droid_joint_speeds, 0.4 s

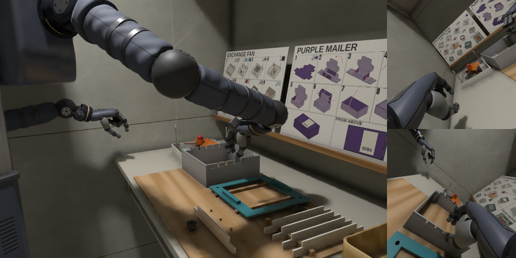R joints -14 62 2 72 129 -68 -101, 396 -477 906, 19 29 -94, 50 79 35, 23, tips 15 28 124, 23 66 126, 6 66 126, -9 40 66, -21 39 59. L joints -25 9 -33 124 -17 -29 10, 370 -5 929, 47 -24 -85, -76 39 -53, 12, tips 15 -28 124, 15 -66 125, 6 -44 74, -10 -40 66, -21 -40 59. Torso joints 821. Base. Camera -427 -875 1189, 81 54 -22, 55 -83 -3

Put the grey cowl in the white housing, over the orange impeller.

[0.03, -0.03, -0.02, -0.03, -0.02, -0.01, -0.02, 0.76, 0.000, 0.000, 0.000, 0.000, 0.000, 0.000, 0.000, 0.000, 0.000, 0.000, 0.000, 0.000, 0.000, 0.000, 0.000, 0.00, 0.00, 0.00, 0.00, 0.00, 0.00, 0.00, 0.88, 0.000, 0.000, 0.000, 0.000, 0.000, 0.000, 0.000, 0.000, 0.000, 0.000, 0.000, 0.000, 0.000, 0.000, 0.000, 0.000, 0.000, 0.000, 0.000]
